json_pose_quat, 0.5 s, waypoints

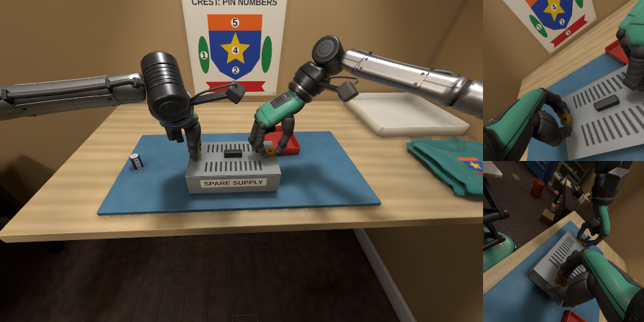R 531 -97 101, 1 -2 -100, -15 99 -2, 18, tips 18 31 124, 23 63 125, 7 65 124, -10 41 56, -22 42 51. L 531 84 100, -1 -1 -100, -99 -17 1, 18, tips 14 -31 123, 24 -65 125, 7 -64 124, -10 -42 56, -22 -41 51. Base. Head -3 33. Camera 148 -5 395, 76 -4 -65, -5 -100 1
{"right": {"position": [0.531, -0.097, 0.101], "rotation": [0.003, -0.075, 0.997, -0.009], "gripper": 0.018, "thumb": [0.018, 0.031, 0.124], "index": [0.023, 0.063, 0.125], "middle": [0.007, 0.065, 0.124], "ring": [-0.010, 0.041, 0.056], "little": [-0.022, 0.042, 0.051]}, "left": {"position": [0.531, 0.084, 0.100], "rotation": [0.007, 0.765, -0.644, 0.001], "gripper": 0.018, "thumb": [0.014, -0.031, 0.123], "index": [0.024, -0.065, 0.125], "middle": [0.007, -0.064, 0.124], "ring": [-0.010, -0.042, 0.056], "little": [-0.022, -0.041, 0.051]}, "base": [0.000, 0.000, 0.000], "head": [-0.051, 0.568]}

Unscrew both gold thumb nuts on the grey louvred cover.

{"right": {"position": [0.533, -0.095, 0.102], "rotation": [0.000, -0.485, 0.875, -0.002], "gripper": 0.003, "thumb": [0.014, 0.044, 0.120], "index": [0.023, 0.059, 0.123], "middle": [0.006, 0.060, 0.123], "ring": [-0.010, 0.043, 0.055], "little": [-0.021, 0.041, 0.051]}, "left": {"position": [0.532, 0.084, 0.100], "rotation": [0.002, 0.964, -0.265, 0.001], "gripper": 0.004, "thumb": [0.018, -0.044, 0.119], "index": [0.022, -0.056, 0.123], "middle": [0.006, -0.057, 0.122], "ring": [-0.010, -0.043, 0.056]}}
